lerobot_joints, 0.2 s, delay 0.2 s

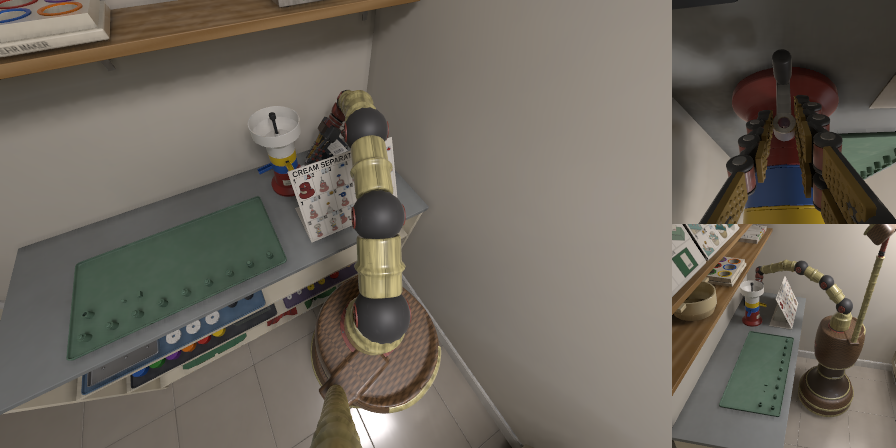R joints 37 52 14 50 37 84 -125, 705 -297 105, 14 63 -76, -98 22 0, 20. Torso joints 139. Base. Camera 31 141 817, 40 -35 -85, -66 -75 0
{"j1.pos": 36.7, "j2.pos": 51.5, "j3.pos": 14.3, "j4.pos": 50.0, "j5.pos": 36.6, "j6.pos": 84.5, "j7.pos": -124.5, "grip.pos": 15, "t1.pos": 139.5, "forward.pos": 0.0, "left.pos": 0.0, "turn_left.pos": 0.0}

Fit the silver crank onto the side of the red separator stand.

{"j1.pos": 36.7, "j2.pos": 52.2, "j3.pos": 15.0, "j4.pos": 50.2, "j5.pos": 36.7, "j6.pos": 83.0, "j7.pos": -125.5, "grip.pos": 0, "t1.pos": 139.5, "forward.pos": 0.0, "left.pos": -0.1, "turn_left.pos": 0.0}
